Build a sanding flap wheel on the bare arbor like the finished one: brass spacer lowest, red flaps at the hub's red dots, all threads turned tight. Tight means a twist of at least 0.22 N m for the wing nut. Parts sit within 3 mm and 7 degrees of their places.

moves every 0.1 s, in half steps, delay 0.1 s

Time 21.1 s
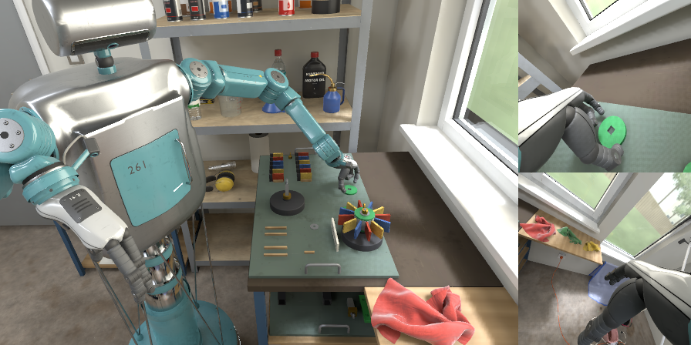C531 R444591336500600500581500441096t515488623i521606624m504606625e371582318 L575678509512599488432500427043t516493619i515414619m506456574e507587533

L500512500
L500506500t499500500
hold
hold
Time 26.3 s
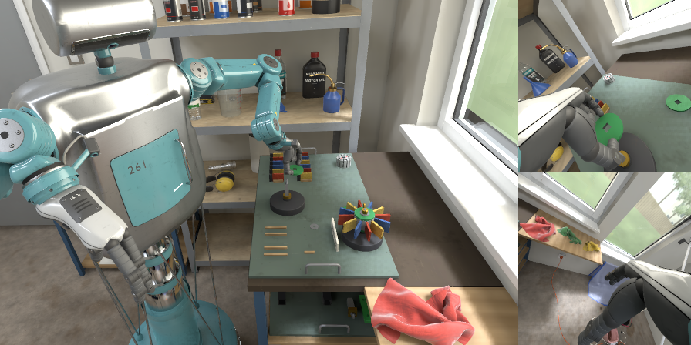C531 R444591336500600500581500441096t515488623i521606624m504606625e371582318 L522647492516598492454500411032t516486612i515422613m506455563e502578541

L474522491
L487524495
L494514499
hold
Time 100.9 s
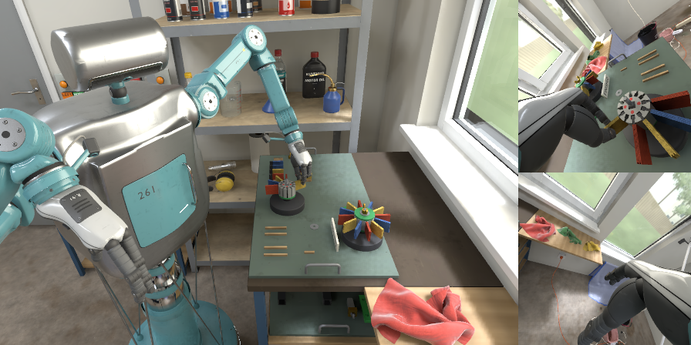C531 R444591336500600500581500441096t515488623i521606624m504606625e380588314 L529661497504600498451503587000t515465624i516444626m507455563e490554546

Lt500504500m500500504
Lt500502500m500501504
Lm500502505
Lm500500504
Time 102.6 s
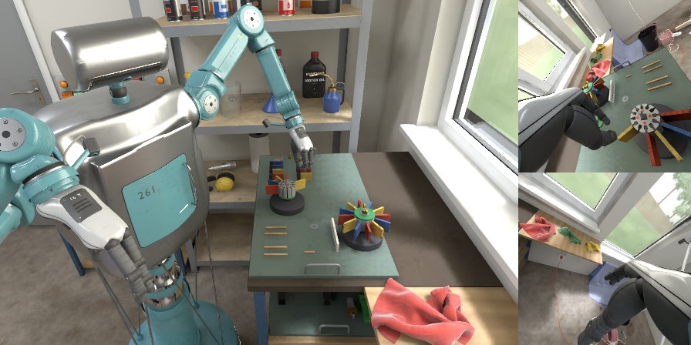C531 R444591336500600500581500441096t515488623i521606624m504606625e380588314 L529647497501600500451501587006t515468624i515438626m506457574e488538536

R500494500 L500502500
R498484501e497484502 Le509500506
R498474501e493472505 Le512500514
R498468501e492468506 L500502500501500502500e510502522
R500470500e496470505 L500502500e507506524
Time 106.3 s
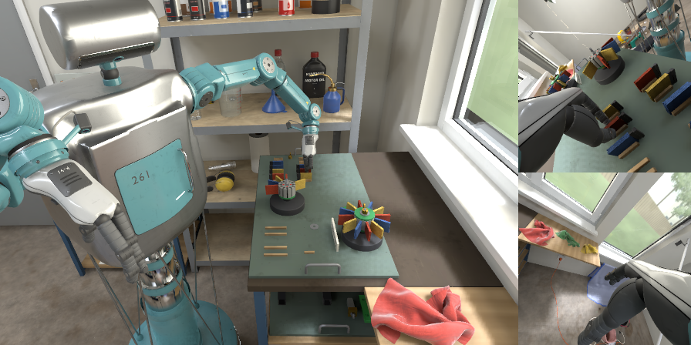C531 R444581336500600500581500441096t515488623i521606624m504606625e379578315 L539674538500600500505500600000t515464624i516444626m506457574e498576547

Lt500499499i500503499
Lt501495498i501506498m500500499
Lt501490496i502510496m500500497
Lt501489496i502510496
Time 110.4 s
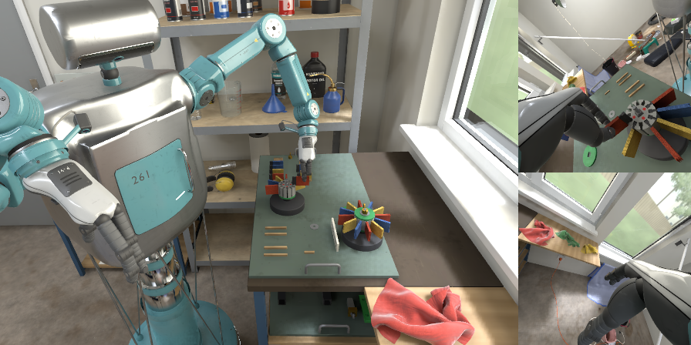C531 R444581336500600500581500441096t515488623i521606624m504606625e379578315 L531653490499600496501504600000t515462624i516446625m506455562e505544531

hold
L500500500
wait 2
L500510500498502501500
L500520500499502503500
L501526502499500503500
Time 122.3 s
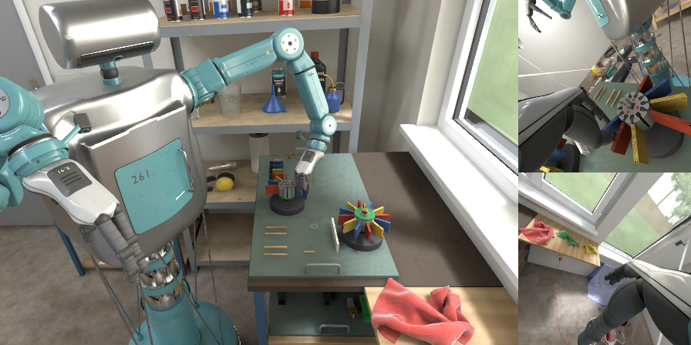C531 R444581336500600500581500441096t515488623i521606624m504606625e379578315 L528661483495600498551504586006t515468625i515438626m506457572e518551515

L500476500m500500502
L499470503
L497466514500498500500
L491468533500494500500
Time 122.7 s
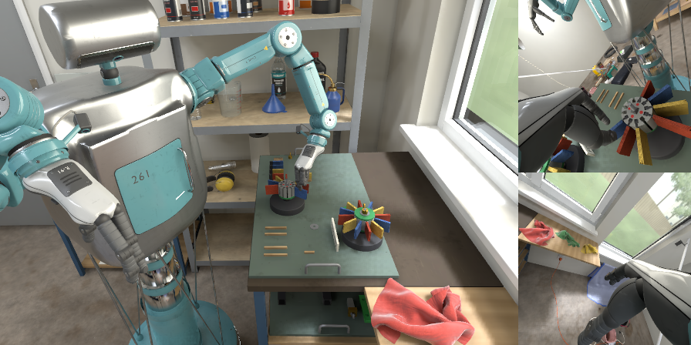C531 R444581336500600500581500441096t515488623i521606624m504606625e379578315 L528656484495600498550504586006t515468625i515438626m506457574e516547515

L483482560500488500500e472476534
L477498586502482499500e468488546
L470514605502478499500e465500558
L468522616502474499500e464510561
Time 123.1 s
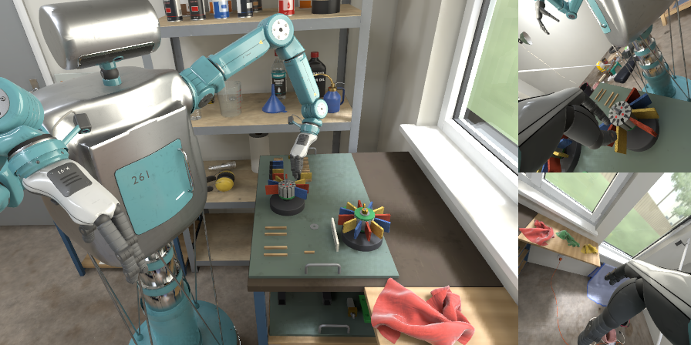C531 R444581336500600500581500441096t515488623i521606624m504606625e379578315 L525653498497600497541504591006t515468625i515438626m506457574e510542523

L467526622503474498500e467516554
L465526623503474498500e471522546
L466526620503474498500e475526541
L466528617503476498500e480532535
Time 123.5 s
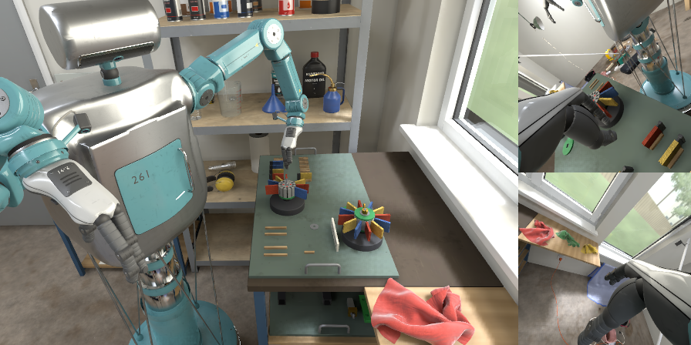C531 R444581336500600500581500441096t515488623i521606624m504606625e379578315 L518658525499600498522502597006t515468625i515438626m506457574e503546535

L470534605504478499500e484542533
L475538587503482501500
L484538555502488499500
L492532527502494499500
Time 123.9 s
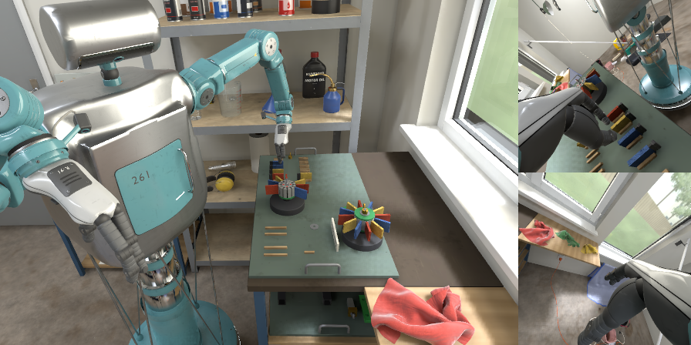C531 R444581336500600500581500441096t515488623i521606624m504606625e379578315 L513665545500600499508501600006t515468625i515438626m506457574e500555543

L498520511
hold
L500502500
hold
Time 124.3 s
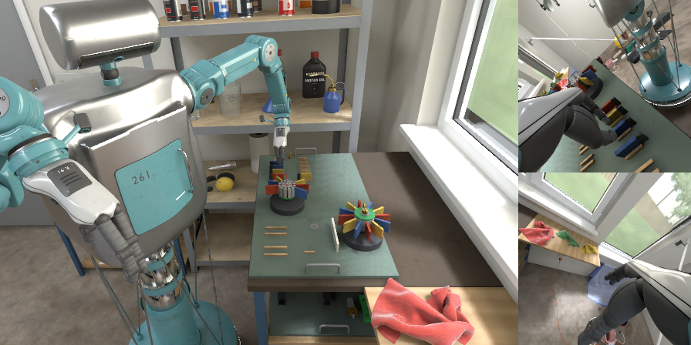C531 R444581336500600500581500441096t515488623i521606624m504606625e379578315 L512669548500600499506501600006t515468625i515438626m506457574e499560545

hold
L499510498
L499522498503498501500
L500526500
L500524500t500496500i500504500
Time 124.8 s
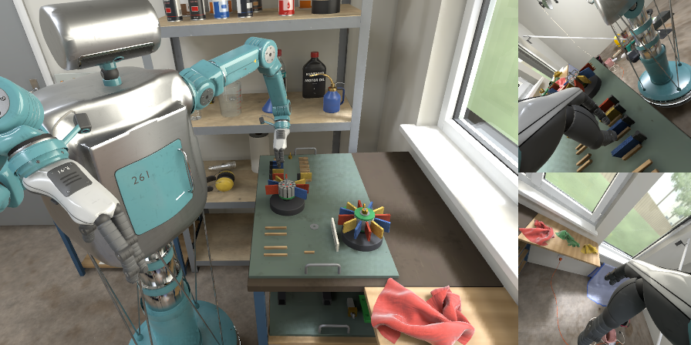C531 R444581336500600500581500441096t515488623i521606624m504606625e379578315 L512672548500600501505499600006t515468625i515438626m506457574e498561545

L500514500t500494500i501506500
Lt500494500i501507500
Lt500494500i501507500
Lt500495500i501506500
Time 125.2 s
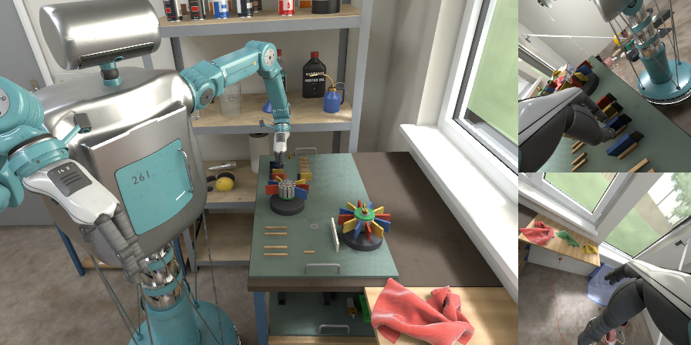C531 R444581336500600500581500441096t515488623i521606624m504606625e379578315 L512675548500600501505499600000t515463625i516444626m506457574e498564546

Lt501497498i501505498
Lt501493497i501508497m500500498
Lt501489495i501511495m500500497
Lt501488496i502511496m500500497
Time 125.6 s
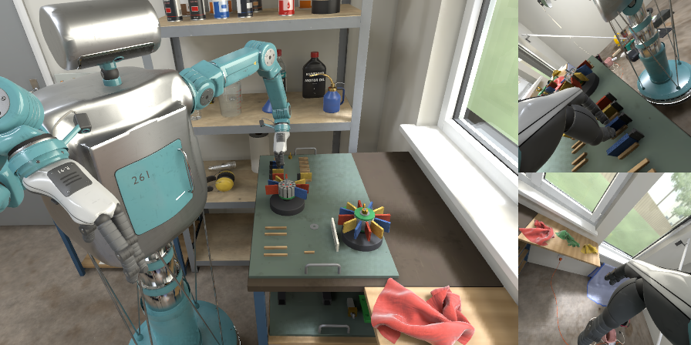C531 R444581336500600500581500441096t515488623i521606624m504606625e379578315 L512675548500600501505499600000t515462624i516446626m506456573e498564546

L500496500m500500497
L500490500m500500497
L500482500t501490497m500500497
L502474499
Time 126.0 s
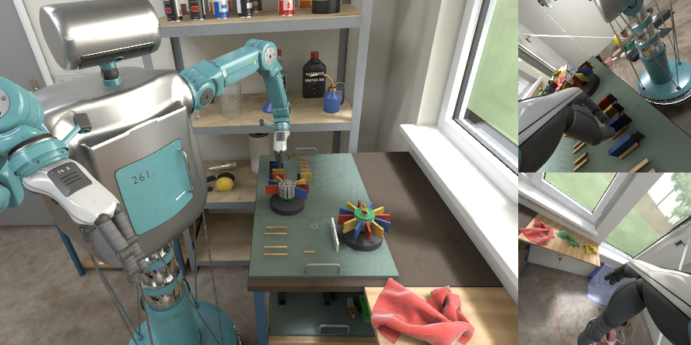C531 R444581336500600500581500441096t515488623i521606624m504606625e379578315 L512673548500600501505499600000t515461624i517445626m506456569e498563546

L503458493500496500500m500500497
L505442482498488501500
L512432458498470501500m500500497
L520432430499450498500
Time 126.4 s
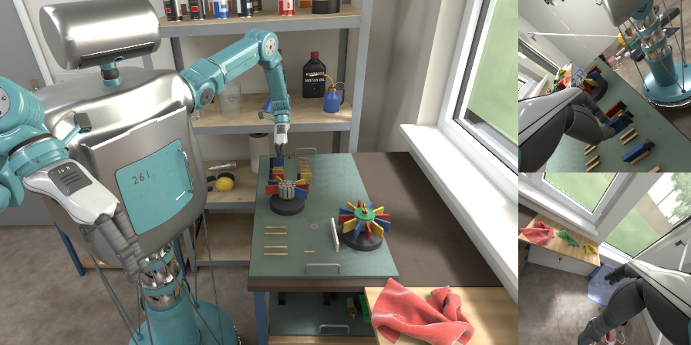C531 R444581336500600500581500441096t515488623i521606624m504606625e379578315 L513663545500600500498500600000t515462624i517446626m506456566e499555543

L526444407499434498500m500499497
L528458399497428499500e472430483
L523470407497434499500e466452496
L521480420497444499500e459472514
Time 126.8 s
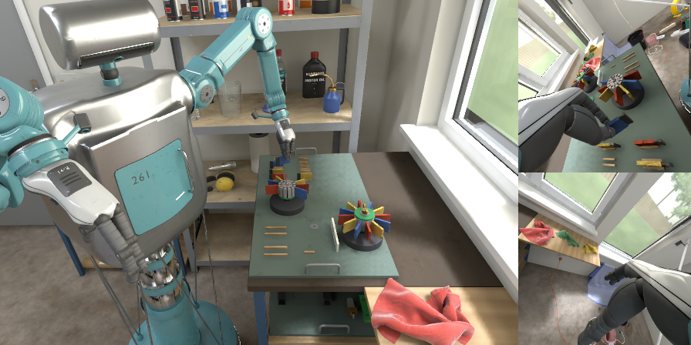C531 R444581336500600500581500441096t515488623i521606624m504606625e379578315 L518652525501600500452500588000t515462624i517446626m506455563e495537538

L520484430498450497500
L517488440498456497500
L510492447497464499500e502498499
L511494452498466501500e541488465
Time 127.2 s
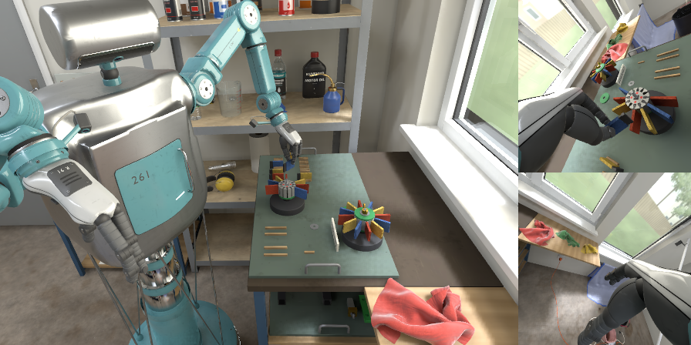C531 R444581336500600500581500441096t515488623i521606624m504606625e379578315 L522649510502600499425502566000t515462624i517446626m506455563e485534543

L513502462500472500500e548494460
L509514474500480500500
L504516488500488500500
hold
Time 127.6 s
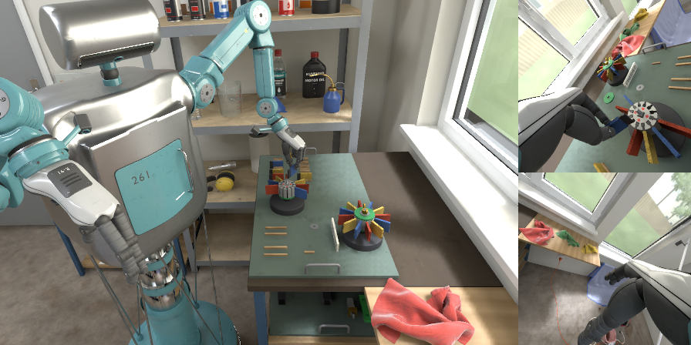C531 R444581336500600500581500441096t515488623i521606624m504606625e379578315 L523650503501600499414502551000t515462624i517446626m506455563e494534536

L500502500499498498500
hold
hold
L503502501
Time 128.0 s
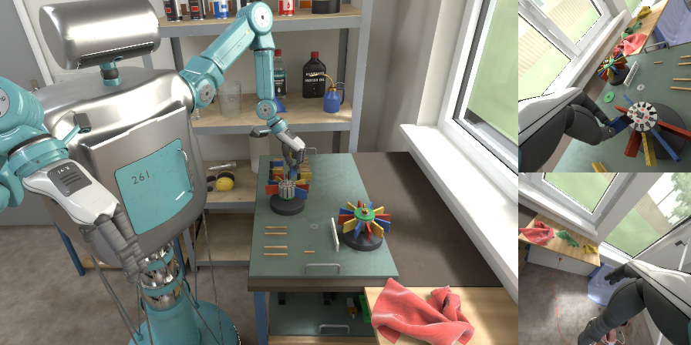C531 R444581336500600500581500441096t515488623i521606624m504606625e379578315 L523651503502600499413503550000t515462624i517446626m506455563e495535536

L502504499498498497500
L502506499495494496500
L502506499
L503504501
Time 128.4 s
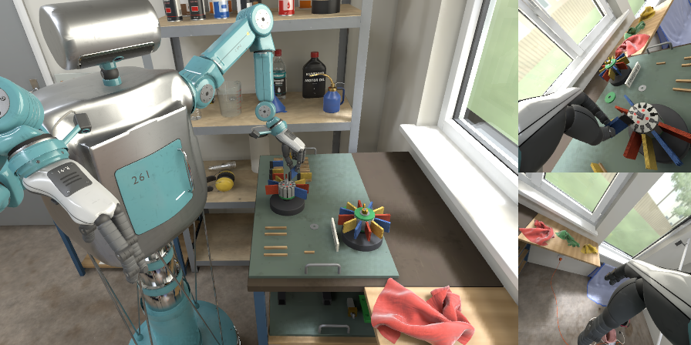C531 R444581336500600500581500441096t515488623i521606624m504606625e379578315 L524652503504600497412505548000t515462624i517446626m506455563e495536537

L503504501
L500504500
L498502501
L497502502
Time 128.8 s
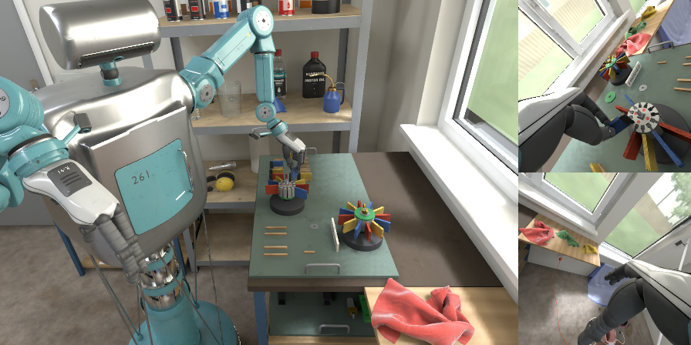C531 R444581336500600500581500441096t515488623i521606624m504606625e379578315 L524652503504600497412505547000t515462624i517446626m506455563e496537537

L497500502
L498500501
L500502500
L502504499t502490497
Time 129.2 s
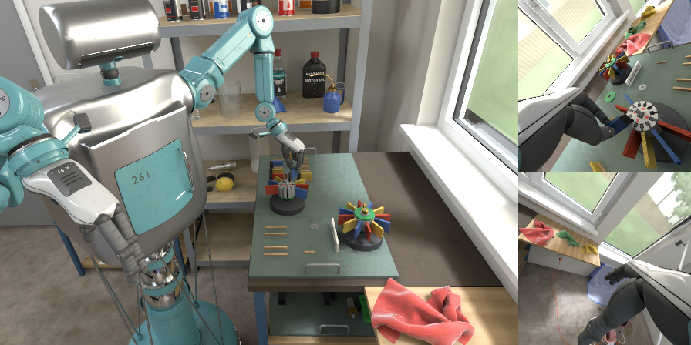C531 R444581336500600500581500441096t515488623i521606624m504606625e379578315 L524652503504600497412505548000t515462624i517446626m506455563e496538538

hold
L499502498
L499502498
hold
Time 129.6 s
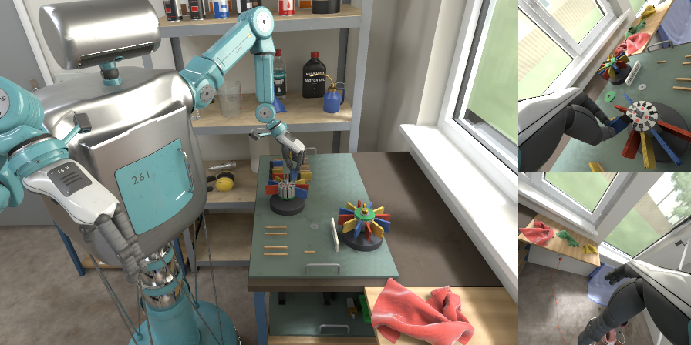C531 R444581336500600500581500441096t515488623i521606624m504606625e379578315 L524653503504600497412505547000t515462624i517446626m506455563e496538538

hold
L500502500
hold
hold
hold
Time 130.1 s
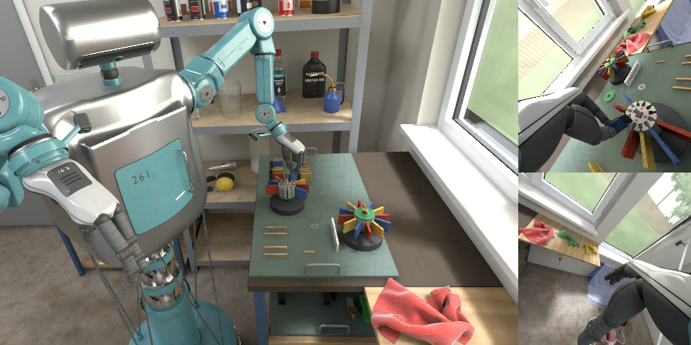C531 R444581336500600500581500441096t515488623i521606624m504606625e379578315 L524654503504600497412505548000t515462624i517446626m506455563e496539538

L500508500
L500520500
L501526502497500499500
L501526502
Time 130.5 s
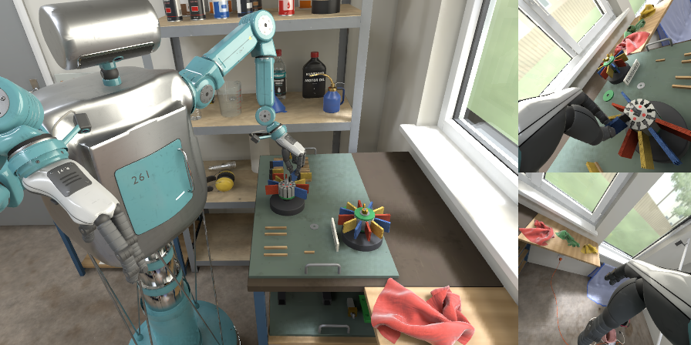C531 R444581336500600500581500441096t515488623i521606624m504606625e379578315 L524656503504600496412505548000t515462624i517446626m506455563e497541538

L498524501
L499520498t502492497i501508497
L500512500t500497499i500503499
L500504500t500501500i500499500
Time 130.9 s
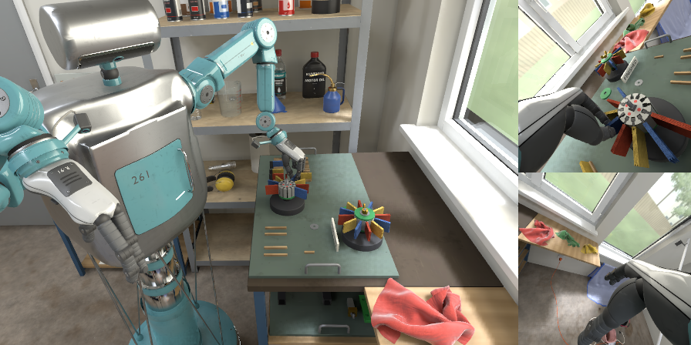C531 R444581336500600500581500441096t515488623i521606624m504606625e379578315 L524661503504600495412506548000t516462624i517446626m506455563e498547541

Lt500501500i500499500
Lt500502500i500498500
Lt500502500i500498500
Lt500505500i499494500m500500502
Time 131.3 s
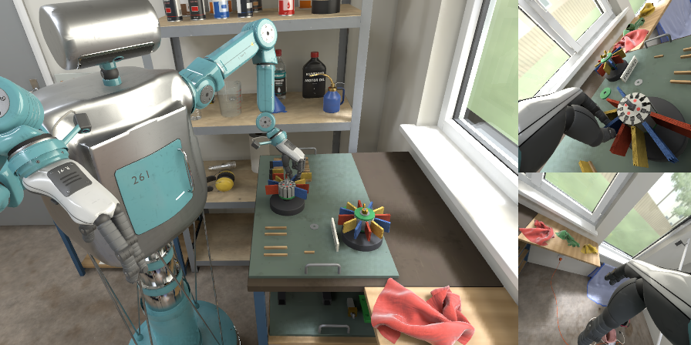C531 R444581336500600500581500441096t515488623i521606624m504606625e379578315 L524661503504600495412506547000t515464624i517444626m506455563e498547541

Lt500504500
Lm500501507
Lm500501504
Lm500502505
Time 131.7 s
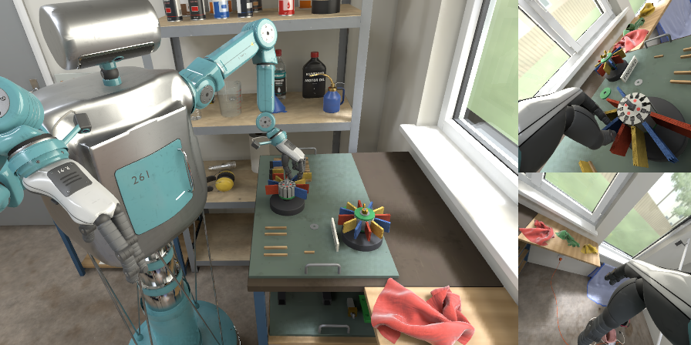C531 R444581336500600500581500441096t515488623i521606624m504606625e379578315 L524661503504600495412506547006t515468624i516438626m506456568e498547541

L500494500m500501504
L500486500
L500476500m500500502
L500470500500502500500m500499502
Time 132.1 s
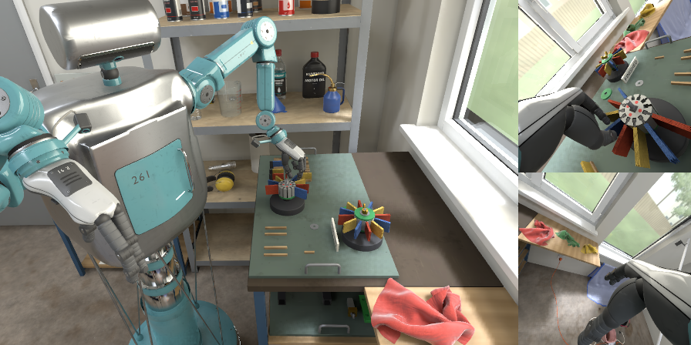C531 R444581336500600500581500441096t515488623i521606624m504606625e379578315 L524659503504600495412506547006t515468624i516438626m506457572e498546540

L497468507500508500500
L493472515500518500500
L488486525501532502500
L484504537503544501500
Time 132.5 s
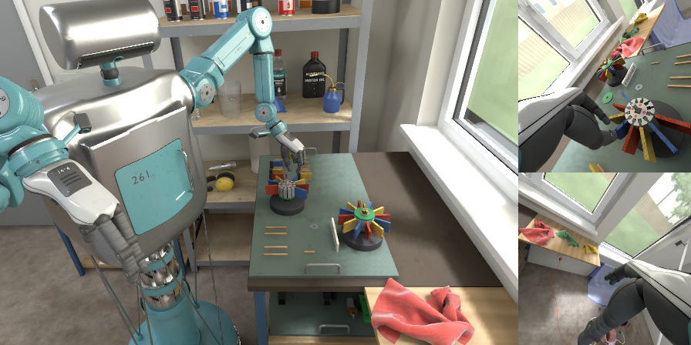C531 R444581336500600500581500441096t515488623i521606624m504606625e379578315 L523653505504600495417506556006t515468624i516438626m506457574e495538539

L483520546503550501500e500510507
L479528548504554502500e531518486
L475532549504560502500e543522478
L472538555504570502500
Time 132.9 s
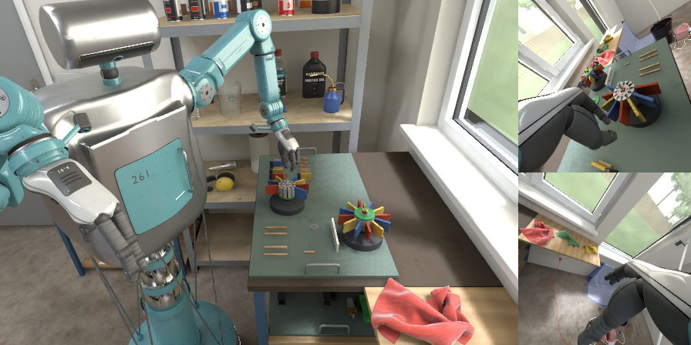C531 R444581336500600500581500441096t515488623i521606624m504606625e379578315 L519657515502600497444504583006t515468624i516438626m506457574e494540540

L469540560504574502500
L471538556504568502500
L476532546503556501500
L484528530503536501500
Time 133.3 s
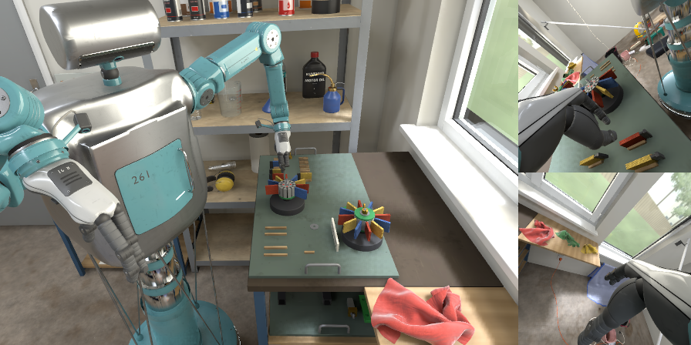C531 R444581336500600500581500441096t515488623i521606624m504606625e379578315 L513665527500600499491501600006t515468624i516438626m506457574e501549538

L492522517502520499500
L497514507502510499500
hold
hold
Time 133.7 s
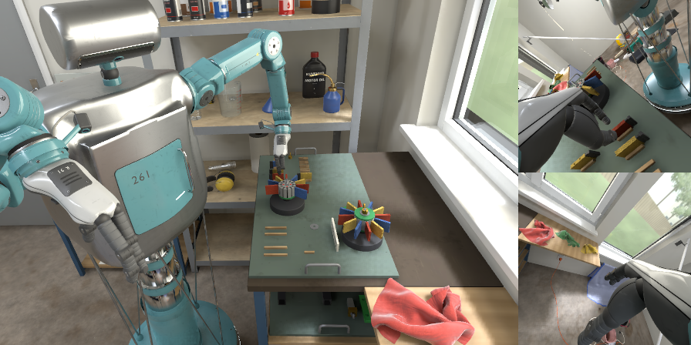C531 R444581336500600500581500441096t515488623i521606624m504606625e379578315 L511669530500600500505500600006t515468624i516438626m506457574e502554540

L500500500
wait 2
L498510501
L497520502
L498524501
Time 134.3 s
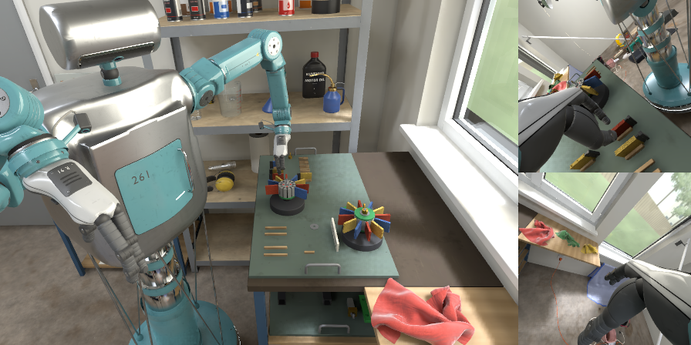C531 R444581336500600500581500441096t515488623i521606624m504606625e379578315 L511670531500600500505500600006t515468624i516438626m506457574e502555540

L500522500t500497500i500505499
L500514500t500495500i500507500
Lt500495500
Lt500495500i501506500
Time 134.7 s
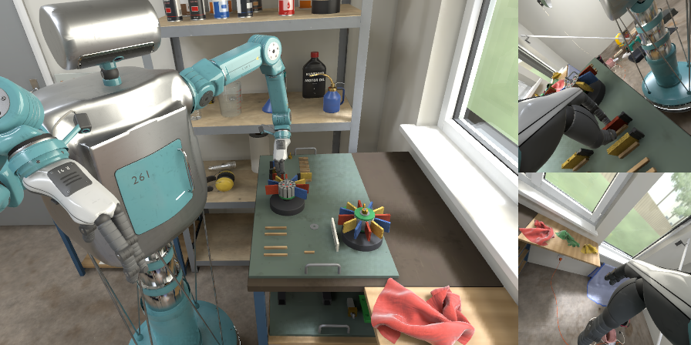C531 R444581336500600500581500441096t515488623i521606624m504606625e379578315 L511674531500600500505500600002t515466624i516442626m506457574e502559542

Lt500496500i501506499
Lt500499500i501504499
Lt500495498i501507498m500500499
Lt501491496i502510496m500500497
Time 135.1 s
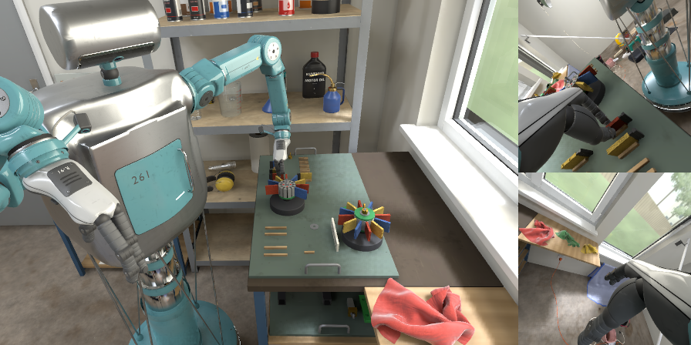C531 R444581336500600500581500441096t515488623i521606624m504606625e379578315 L511674531500600500505500600000t515463625i516445626m506457574e502559542

Lt501489496i502511496
L500496500m500500497
L500490500m500500497
L500482500m500500497
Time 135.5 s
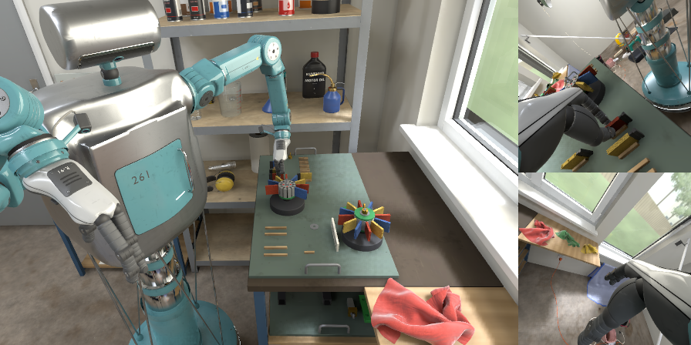C531 R444581336500600500581500441096t515488623i521606624m504606625e379578315 L511674531500600500505500600000t515463624i517446626m506456571e502559542

L500474500m500500497
L501460494500504500500
L501444484500512500500m500500497
L504430466500528500500
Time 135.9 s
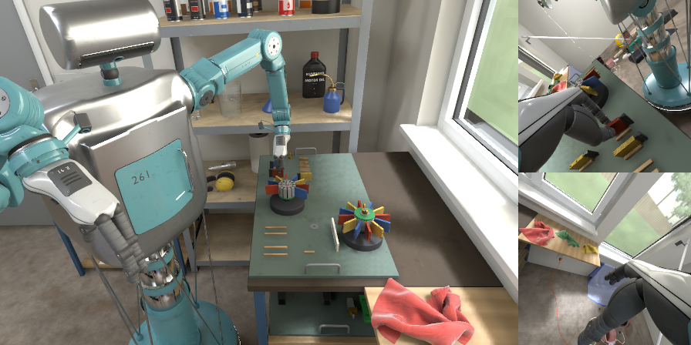C531 R444581336500600500581500441096t515488623i521606624m504606625e379578315 L511668530500600500506500600000t515462624i517446626m507456567e502553539

L506424445498544501500t502490497m500500497e520430438
L507428422498562501500
L509436407498574501500
L509442399498580504500m500499499
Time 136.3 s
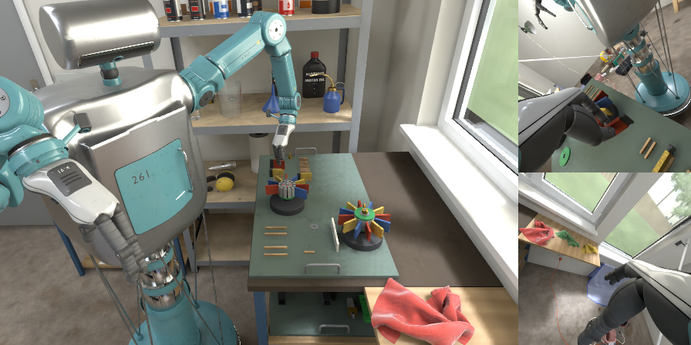C531 R444581336500600500581500441096t515488623i521606624m504606625e379578315 L512653519501600500537500593000t515462624i517446626m507456564e506539527

L508450395498582504500e515464427
L508460395499584503500e508478451
L511468396498584501500e512494460
L511486406498576501500e523514463
